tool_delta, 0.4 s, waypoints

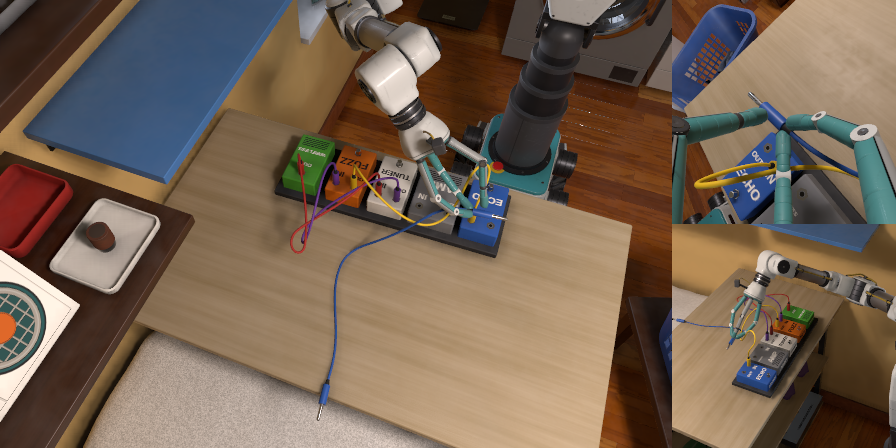R 225 879 589, 56 73 -39, -80 60 -1, 16, tips 0 -25 200, 8 5 201, -9 4 201. Base. Camera 1842, -2 84 53, 100 2 0

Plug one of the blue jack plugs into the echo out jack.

R501501500500500500485t500500500i490499497m509499497 B473510500
